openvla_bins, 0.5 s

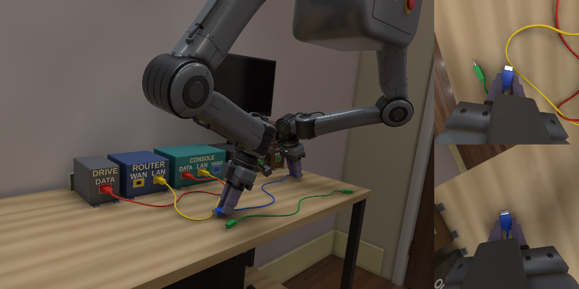R 314 114 1225, 24 91 34, 47 20 -86, 22. L 22 171 827, -38 92 6, -34 -20 92, 22. Base. Camera 347, 6 -98 -19

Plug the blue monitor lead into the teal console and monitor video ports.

117 103 119 131 61 115 0 131 98 141 126 171 136 0 128 128 128
